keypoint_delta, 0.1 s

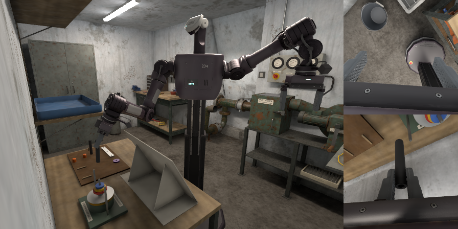R -333 332 741, -47 88 -8, 18 1 -98, 17. L 490 145 670, 0 100 0, -99 0 12, 110. Base. Camera 1410, 0 25 97, 100 0 0

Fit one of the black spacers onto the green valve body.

R479506489516506487508505520 L499499501 B500500500
